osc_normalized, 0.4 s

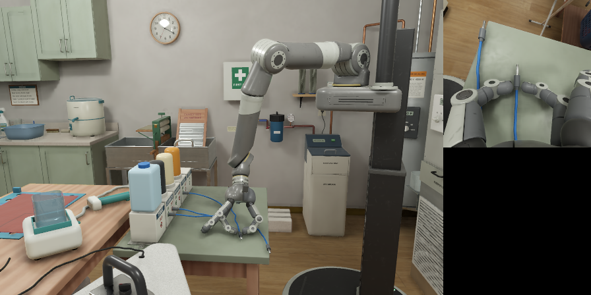R 362 434 736, -19 56 -81, 89 45 10, 15, tips 0 -20 157, 30 121 160, 0 18 160, -30 124 158. Camera -16 1428 1276, 40 -89 -21, -92 -40 -2

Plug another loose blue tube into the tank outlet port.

[0.000, 0.000, 0.000, 0.000, 0.000, 0.000, 0.97, 0.000, 0.017, -0.002, 0.000, 0.000, 0.000, 0.000, -0.031, 0.000, 0.000, 0.000, 0.000]
